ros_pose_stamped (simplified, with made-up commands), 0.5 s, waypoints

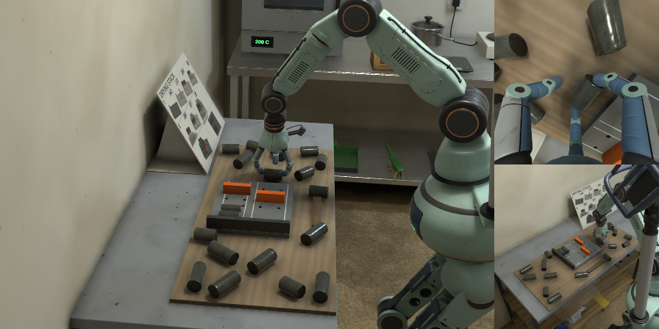R 472 -176 46, -2 -20 -98, 7 98 -20, 57, tips 0 -34 145, 34 17 146, -33 17 146. Base. Camera 374 1714 993, 9 -89 -44, -99 -10 2
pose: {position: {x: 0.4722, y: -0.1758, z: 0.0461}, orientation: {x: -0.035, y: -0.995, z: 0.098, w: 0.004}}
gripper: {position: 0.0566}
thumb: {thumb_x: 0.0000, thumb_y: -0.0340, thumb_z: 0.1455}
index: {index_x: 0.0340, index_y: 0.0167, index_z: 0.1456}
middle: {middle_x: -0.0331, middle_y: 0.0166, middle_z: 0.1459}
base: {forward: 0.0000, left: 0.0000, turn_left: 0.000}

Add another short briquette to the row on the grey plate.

pose: {position: {x: 0.4941, y: -0.1282, z: 0.1096}, orientation: {x: -0.029, y: -0.995, z: 0.095, w: 0.004}}
gripper: {position: 0.0415}
thumb: {thumb_x: 0.0000, thumb_y: -0.0337, thumb_z: 0.1454}
index: {index_x: 0.0278, index_y: 0.0161, index_z: 0.1445}
middle: {middle_x: -0.0271, middle_y: 0.0161, middle_z: 0.1448}
